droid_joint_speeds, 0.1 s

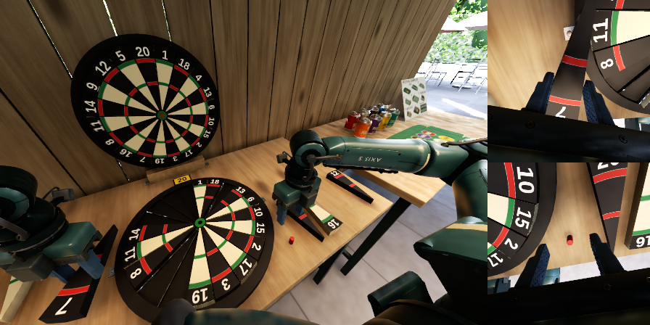R joints 86 68 -85 132 -90 92 54, 330 -246 897, -2 0 -100, 18 -98 0, 57. L joints 111 58 -111 128 -81 84 56, 345 222 912, -4 3 -100, -20 -98 -2, 41. Torso joints 330. Base. Camera 112 -30 1274, 76 -28 -58, -34 -94 0

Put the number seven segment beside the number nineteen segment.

[-0.15, 0.67, 0.03, -0.29, -0.07, -0.11, -0.97, 0.48, -0.24, -1.01, 0.24, -0.02, 0.09, -0.19, 0.53, 0.68, 0.000, 0.000, 0.000, 0.00]
